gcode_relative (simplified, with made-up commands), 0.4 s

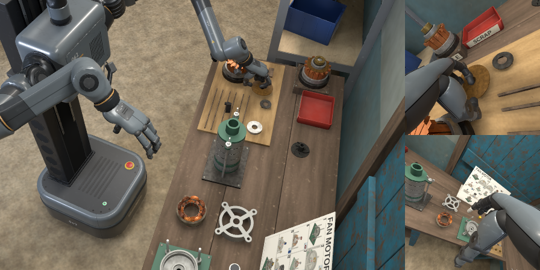R 479 -288 1184, 0 0 -100, 100 0 0, 96, tips 17 -13 122, 29 106 123, 6 107 125, -18 107 121. L 637 372 828, -1 0 -100, -89 -46 0, 15, tips 17 -24 108, 26 -67 109, 6 -44 65, -13 -42 58. Base. Camera 877 -877 2143, -20 56 -80, 91 41 5

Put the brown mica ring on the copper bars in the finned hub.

T2 G91 G1 X-37.6 Y-40.5 Z-0.1 A0.1 B-0.1 C-27.1 S0.4
